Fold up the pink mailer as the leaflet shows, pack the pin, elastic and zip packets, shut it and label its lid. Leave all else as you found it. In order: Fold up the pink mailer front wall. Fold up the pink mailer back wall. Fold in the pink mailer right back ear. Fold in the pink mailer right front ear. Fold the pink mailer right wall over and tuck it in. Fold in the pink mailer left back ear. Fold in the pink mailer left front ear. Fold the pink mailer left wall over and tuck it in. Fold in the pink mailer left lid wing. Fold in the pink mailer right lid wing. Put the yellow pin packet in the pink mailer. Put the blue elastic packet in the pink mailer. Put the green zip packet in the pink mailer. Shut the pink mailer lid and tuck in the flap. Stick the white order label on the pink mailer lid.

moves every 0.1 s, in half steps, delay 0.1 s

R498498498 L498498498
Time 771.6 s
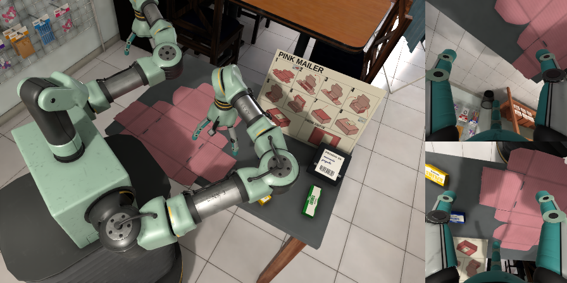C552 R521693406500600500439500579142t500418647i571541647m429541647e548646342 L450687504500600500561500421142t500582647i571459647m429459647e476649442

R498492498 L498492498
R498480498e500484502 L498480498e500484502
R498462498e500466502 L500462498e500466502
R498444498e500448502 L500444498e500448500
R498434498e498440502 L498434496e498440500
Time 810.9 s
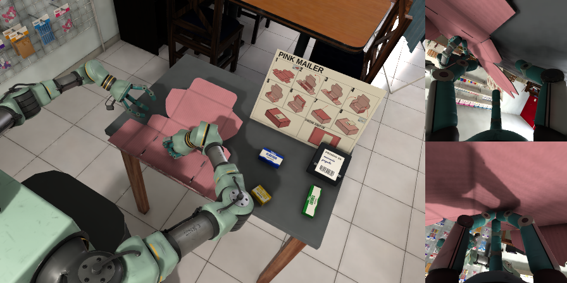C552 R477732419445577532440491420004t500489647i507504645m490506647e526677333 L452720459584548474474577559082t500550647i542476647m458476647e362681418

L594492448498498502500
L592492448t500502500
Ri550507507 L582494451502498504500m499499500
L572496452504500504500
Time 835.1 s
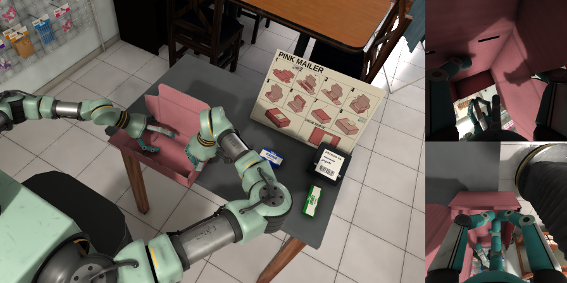C552 R503710391480597510416488447004t500489645i509505645m492505645e541646321 L471723425583556505493502600104t500563647i548472646m446469647e353683416

R524514544t500501500i500500501m501500500
R519526535t500500501i499500500m501500500
R512532521t500498501i502502501m498501501
R505528510t500498501i502502502m497502502
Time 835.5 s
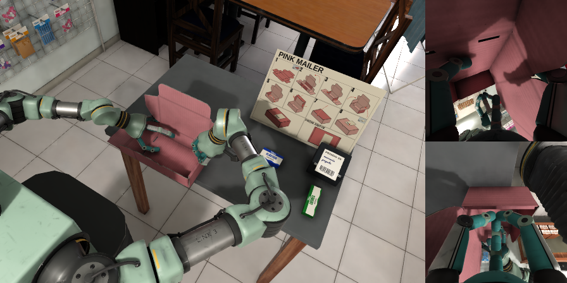C552 R506713398470594516417483447001t500491646i507504645m493504645e541651320 L471723425583556505493502600104t500563647i548472646m446469647e353683416

hold
hold
R498506500500500500500
Rt500498502i502501501
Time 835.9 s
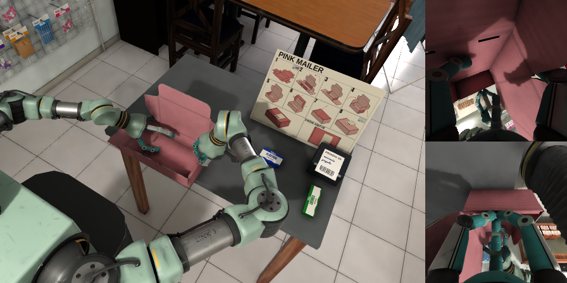C552 R507715399470594517417483447003t500491645i508505646m491505646e541653321 L471723425583556505493502600104t500563647i548472646m446469647e353683416

Rt500497502
Ri503501502
R498500498t500496502
R496492500
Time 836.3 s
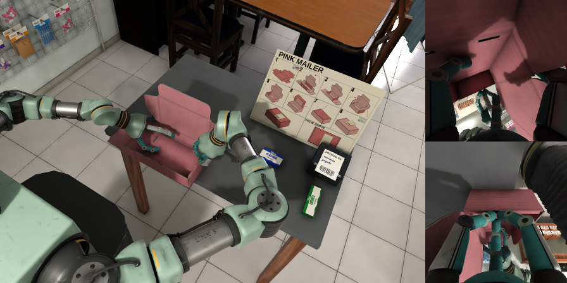C552 R507715399470594517417483447003t500491646i508505646m491505646e541653321 L471723425583556505493502600104t500563647i548472646m446469647e353683416

R494490501t500495503e499486506
R490490505i503501501 Li551491483
R490500505t500498501i500500499
R492512503t500502499i499500499
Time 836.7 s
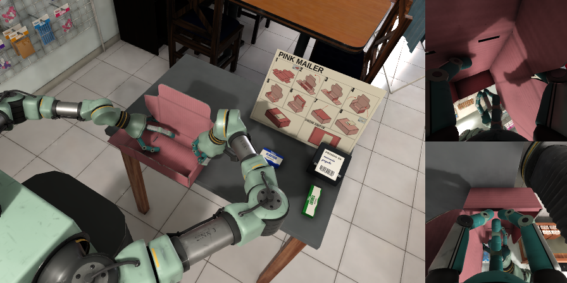C552 R506714399470594516417483447008t500486648i511506647m491505646e541652321 L471723425583556505493502600104t500562647i548472646m446469647e353683416

R496524500
R496534500t500502499
R494542499t500501499
R494550497
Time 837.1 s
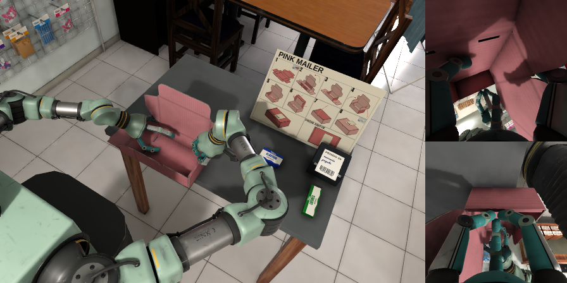C552 R506715400471594518417484447004t500491646i509507646m491505646e540652322 L471723425583556505493502600104t500562647i548472646m446469647e353683416

R494548495t500497502i502498501
R499538494t500494503i503498501m502499499
R507522491t500497502i501495500m506496497
R509510491t500499501i499494499m508495496
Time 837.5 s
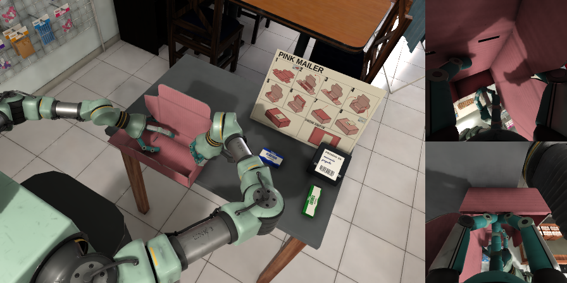C552 R504718400470594517417484446001t500495643i503508644m490506647e539654323 L471723425583556505493502600104t500562647i548472646m446469647e353684416

R509498491i500494499m507496496
R509488491t500499501i501495499m506497497
R509484491t500498501i501496500m504499498
Rt500498501i502497500 Lt500499500
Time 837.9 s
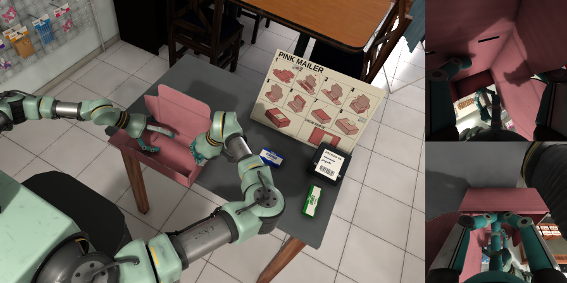C552 R504717400470594516417483446000t500494644i505506645m491504646e540654323 L471723425583556505493502600104t500562647i548472646m446469647e353684416

Rt500497501m502500499
Rt500495503i503500502m499501501
Rt500495503i503500501
Rt500494503i503500501
R506496499t500494503
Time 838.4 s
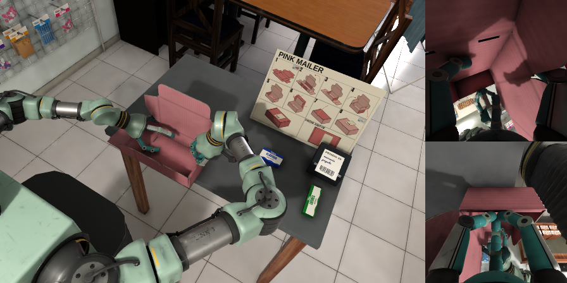C552 R505716399470594516417483446002t500492646i507506646m491505647e540653322 L471723425583556505493502600104t500562647i548472646m446469647e353684416

R504488500t500494503i503500501 Lt500500501
R506480499t500493503
R514480495t500494502
R517490490i501500500 Lt500499500
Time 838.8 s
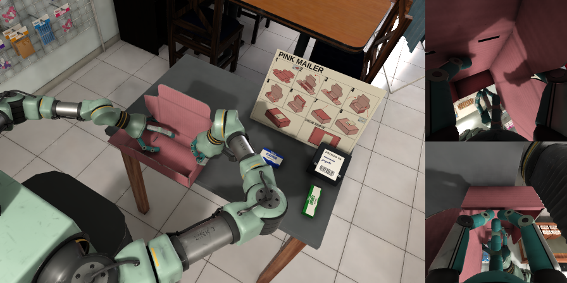C552 R505714399470594517417483447007t500487648i510505647m491505647e540652322 L471723425583556505493502600105t500563647i548472646m446469647e353684416

R513504493t500501499i499500500
R508514495t500503499i499500500 Lt500498500
R502514500t500504499 Lt500498500
Rt500503499
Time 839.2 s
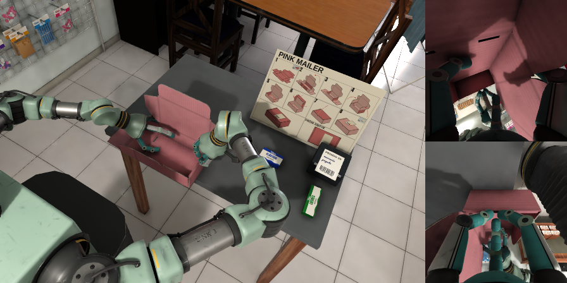C552 R507715398470594517417483447006t500488647i509506647m491505647e541652320 L471723425583556505493502600104t500563647i548472646m446469647e353684416

R498508498
hold
R498506498 Lt500499499
Ri501500500
R496502500
R496494500 Lt500499500
R492492501
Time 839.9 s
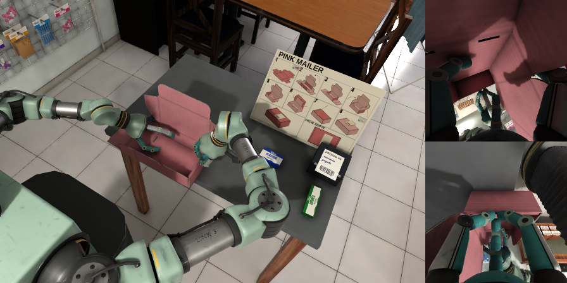C552 R508715398470594517417483447005t500490646i509505646m491505647e541652320 L471723425583556505493502600104t500562646i548472646m446469647e353683416

R490492503t500499500
R490500505 Lt500499501
R494512504
R496524502
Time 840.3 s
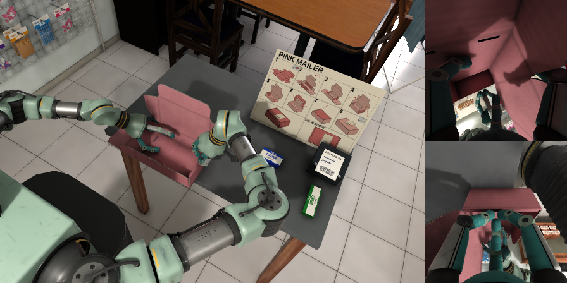C552 R506714399470594517417483447006t500489647i509505646m491505647e541652321 L471723425583556505493502600104t500562647i548472646m446469647e353683416

R498532500
R496540498
R496548496t500497502
R494550497t500495504i504498502
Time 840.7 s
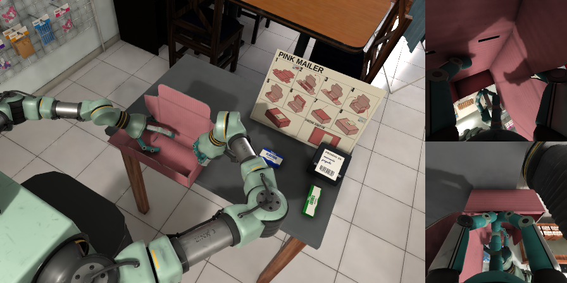C552 R507715399471594518417484447002t500493643i506507645m491505647e541653321 L471723425583556505493502600104t500563647i548472646m446469647e353684416

R494548495t500493505
R491540493t500491507i507498504
R491530491t500489507
R491520491t500487508i509497504
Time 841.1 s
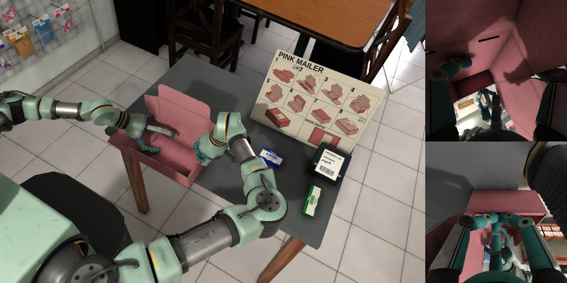C552 R507716400471594519417485447001t500496643i504508645m490505647e540653321 L471723425583556505493502600104t500563647i548472646m446469647e353684416

R491512493t500486508i510497504m501500499 Li550491483
R491508493t500485508i511497504
Rt500485507i511497504
Rt500486506i510498503
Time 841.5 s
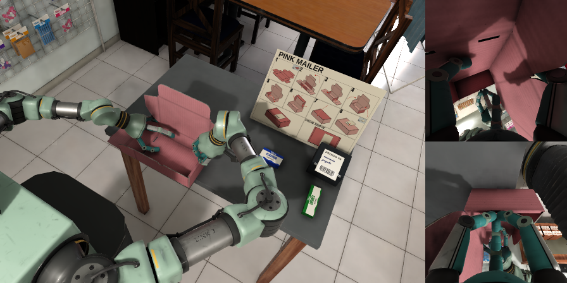C552 R506715399471594518417484447003t500491647i508504647m491505646e540652321 L471723425583556505493502600104t500563647i548472646m446469647e353684416

Rt500487505 Lt500498500
hold
Rt500487504i508501502
R498512500
R498494500i508502502
R494478501502496500500i508503503
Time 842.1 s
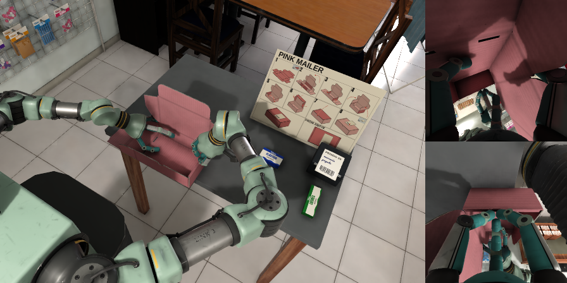C552 R506714399470594517417484447005t500489647i510503646m491505646e540652321 L471723425583556505493502600104t500562647i548472646m446469647e353684416

R482474504510488495500
R468478507521480490500t500496501i497502499 Lt500499500
R457490510527474486500t500508497i493501498
R451500512531472483500t500511496i493500498
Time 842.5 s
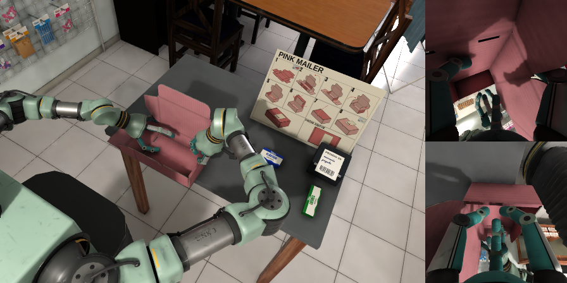C552 R503711400472594521421490440016t500478651i515506648m491505646e541651320 L471723425583556505493502600104t500562647i548472646m446469647e353683416

R449506512531472481500
R449508512531472481500
R447514513531472481500
R447526513529472482500
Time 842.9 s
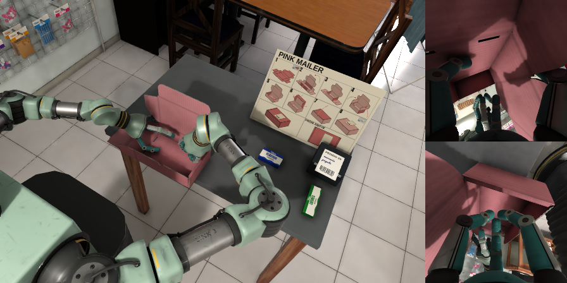C552 R495712402478592534432510428006t500488647i510506647m491505646e541653321 L471723425583556505493502600104t500562647i548472646m446469647e353683416

R453550514521478484500t500501500
R461570513515484489500
R473584512
R483584510 Lt500500501
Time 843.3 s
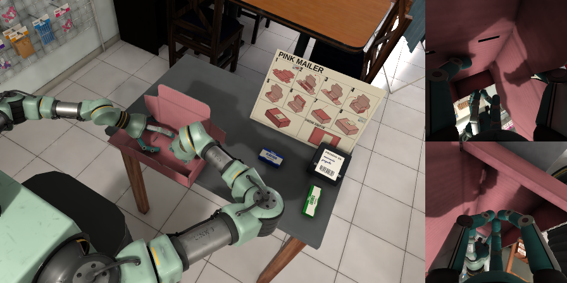C552 R488719404481589542442524422006t500489647i510506647m491505646e539657323 L471723425583556505493502600104t500562647i548472646m446469647e353684416

R491570507
R496554504
R498544502 Lt500499500
R498536500
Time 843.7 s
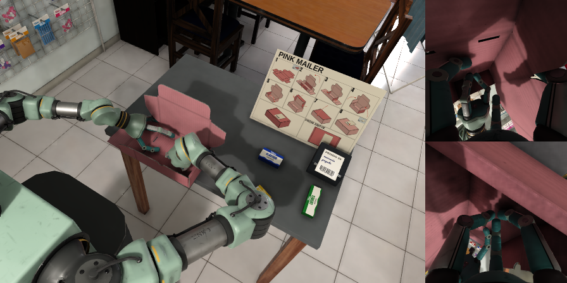C552 R486731406481589543443526422006t500489647i510506647m491505646e536666324 L471723425583556505493502600104t500563647i548472646m446469647e353684416

hold
R500524500i506504504
Ri507505504 Lt500498500
Ri508506505m500502501
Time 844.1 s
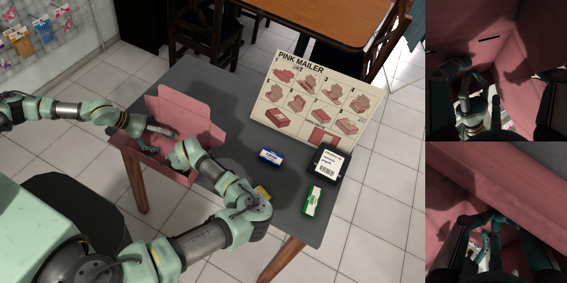C552 R486733406481588544443527422001t500489647i504502643m491504646e536667324 L471723425583556505493501600105t500564647i548473646m446469647e353684416

Ri509507506m500502502 Li550490483
Ri510508507 Lt500497500i540495490m501501500
Rt500500499i511508507 L490532503t500498500i502504501m508505500e496508494
Ri513509507 L490516505i492506501m510506500e494498499
Ri514510508m500503502 L489498513498498504500i490507501m510506500
